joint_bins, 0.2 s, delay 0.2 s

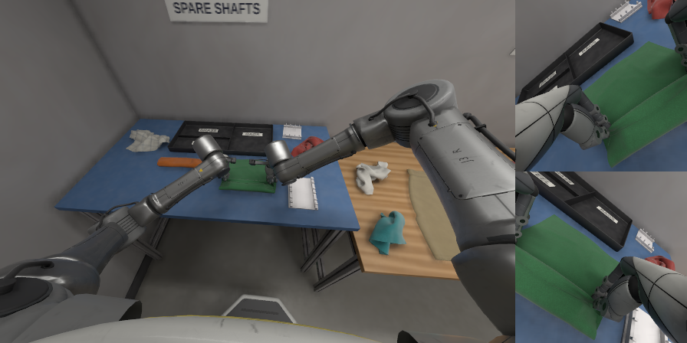R joints 90 30 -115 103 51 -53 113, 624 -5 26, -20 0 -98, 98 0 -20, 0, tips 17 42 133, 25 52 135, 5 50 134, -12 51 131. L joints 31 34 -38 107 28 -90 50, 624 199 26, -20 0 -98, -98 0 20, 0, tips 17 -41 133, 25 -52 135, 8 -51 135, -11 -52 131. Torso joints 832. Base. Head 5 48. Camera 135 8 629, 66 6 -75, 9 -100 0

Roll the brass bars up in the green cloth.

128 128 127 130 124 124 131 0 128 128 128 128 128 128 128 128 128 128 128 128 126 128 129 130 127 130 129 0 128 128 128 128 128 128 128 128 128 128 128 128 128 128 128 128 128 128
